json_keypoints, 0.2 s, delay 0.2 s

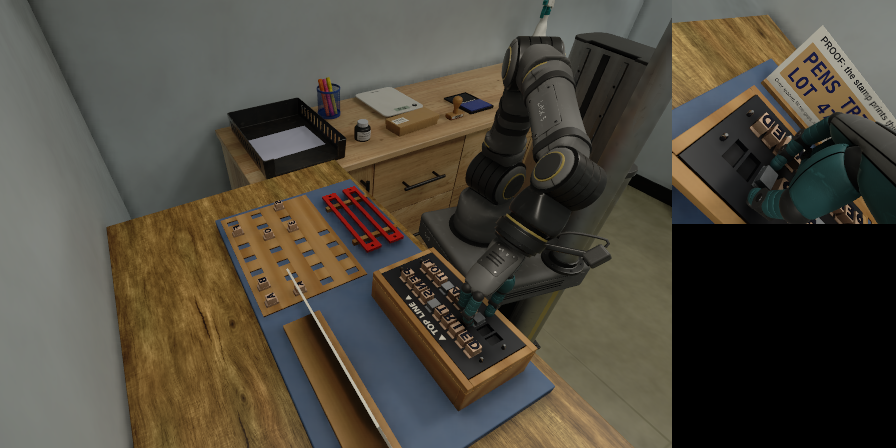R 324 345 95, -1 -1 -100, 97 23 -2, 10, tips 20 20 105, 18 56 105, 5 28 69. Base. Camera 601 609 550, -19 -73 -65, -96 27 -1
{"arm": {"points": [325.5, 345.9, 214.5, 309.5, 341.1, 94.7, 338.2, 348.0, 94.3], "thumb": [19.6, 19.9, 104.5], "index": [17.6, 55.9, 105.0], "middle": [4.5, 28.1, 69.1]}, "base": [0.0, 0.0, 0.000]}

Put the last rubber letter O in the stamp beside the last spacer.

{"arm": {"points": [329.1, 341.6, 231.0, 312.8, 336.8, 111.2, 342.0, 343.8, 110.7], "thumb": [19.4, 20.5, 104.5], "index": [17.8, 57.1, 104.9], "middle": [4.5, 28.2, 69.1]}}
